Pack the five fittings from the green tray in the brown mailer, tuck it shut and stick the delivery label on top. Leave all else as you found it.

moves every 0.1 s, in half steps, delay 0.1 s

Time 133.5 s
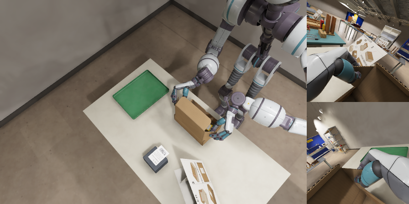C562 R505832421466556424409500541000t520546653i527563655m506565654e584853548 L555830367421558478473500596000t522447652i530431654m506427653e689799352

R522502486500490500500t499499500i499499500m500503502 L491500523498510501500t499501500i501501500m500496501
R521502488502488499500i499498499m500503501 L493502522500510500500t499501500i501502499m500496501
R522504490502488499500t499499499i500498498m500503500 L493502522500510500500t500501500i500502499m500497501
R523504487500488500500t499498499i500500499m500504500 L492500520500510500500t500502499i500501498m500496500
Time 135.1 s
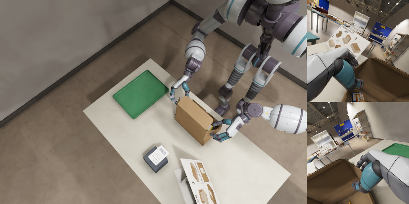C562 R510832426513557419401500484043t521526653i533591652m506589655e556834582 L560830371422557524530501596045t521474653i529408654m506409654e715775347

R456500524500452500500e395394555 L518498452500548500500
R456500513500458500500i498500501e392388533 L508498454501542502500
R463500505500470500500e406402517 L501498461501532502500
R469500501500480500500 L496496469500522500500
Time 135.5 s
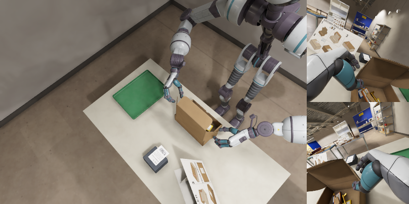C562 R503832431540557428413499451042t521526653i530589655m506589655e535813593 L565830363435557549560500580043t521474653i530410654m506411654e722761346

R477504498500484500500 L495500477502516499500
R476496497498484501500 L490494478500514500500
R472500494500486500500 L489500476500514500500
R468502488502486499500 L482500473500516500500
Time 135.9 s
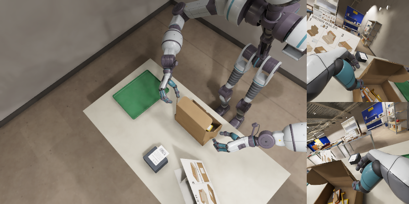C562 R498832431549557434420499440042t521526653i530589655m506589655e522799593 L564829358442557558571500571043t521474653i530410654m506411654e717753342

R469502482502486499500 L480500473499516498500
R475500483500488500500e482498473 L482500476499512498500
R482500491500492500500 L486500483499508498500
R491498497 L494500492
